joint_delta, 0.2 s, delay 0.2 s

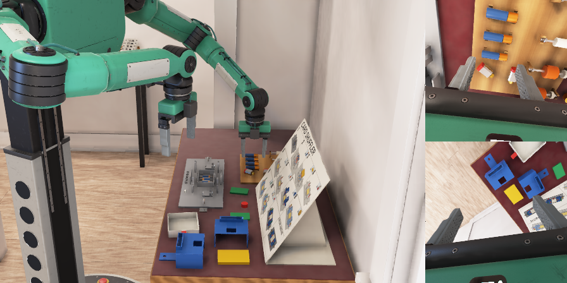R joints 87 36 -97 116 -96 83 -99, 489 -107 352, 0 0 -100, 0 100 0, 110. L joints 17 62 -48 94 58 -66 -38, 454 465 71, 1 0 -100, 90 43 0, 62. Torso joints 869. Base. Camera 1129 -1153 902, -42 81 -41, 89 46 0

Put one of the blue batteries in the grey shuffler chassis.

L497484496482490509502500 B500500500
